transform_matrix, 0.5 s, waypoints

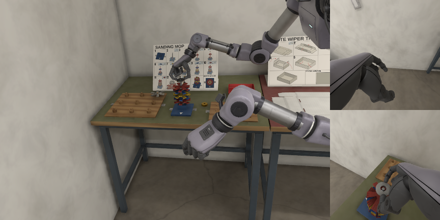R 582 -305 955, -9 39 -92, 99 13 -4, 20, tips 16 23 108, 23 70 110, 5 45 62, -12 43 55, -28 41 51. L 421 295 960, 14 -33 -93, -85 -52 6, 36, tips 15 -11 124, 24 -82 126, 5 -43 74, -11 -40 66, -27 -38 59. Base. Camera 321 984 1494, 24 -85 -47, -97 -22 -10
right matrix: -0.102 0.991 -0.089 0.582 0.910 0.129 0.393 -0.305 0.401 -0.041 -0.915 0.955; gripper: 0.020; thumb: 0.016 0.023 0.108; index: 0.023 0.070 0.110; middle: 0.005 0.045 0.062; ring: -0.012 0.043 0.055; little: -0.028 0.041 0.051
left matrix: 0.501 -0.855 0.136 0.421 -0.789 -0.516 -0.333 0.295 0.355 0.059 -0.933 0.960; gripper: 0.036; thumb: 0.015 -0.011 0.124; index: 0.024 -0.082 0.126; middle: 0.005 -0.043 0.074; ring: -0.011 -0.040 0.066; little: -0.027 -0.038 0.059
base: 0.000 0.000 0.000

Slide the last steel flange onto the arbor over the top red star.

right matrix: -0.101 0.991 -0.088 0.582 0.910 0.128 0.393 -0.305 0.401 -0.040 -0.915 0.929; gripper: 0.004; thumb: 0.018 0.030 0.106; index: 0.023 0.062 0.107
left index: 0.023 -0.082 0.126; middle: 0.005 -0.044 0.073
